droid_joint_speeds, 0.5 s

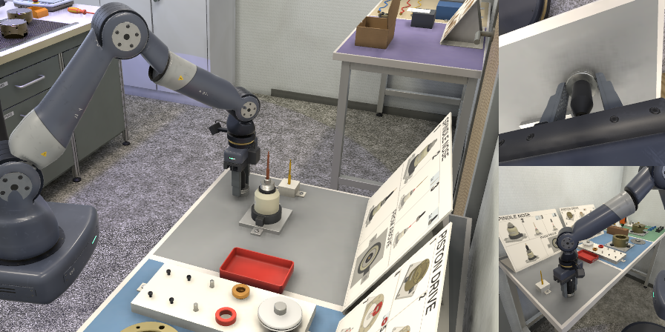R joints -35 48 74 0 58 48, 488 297 872, 0 0 -100, 23 97 0, 42. Torso joints 477. Camera 672 -915 1593, -12 87 -48, 99 14 1

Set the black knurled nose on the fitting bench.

[0.00, 0.02, 0.00, 0.00, -0.01, 0.02, 0.47, 0.000]
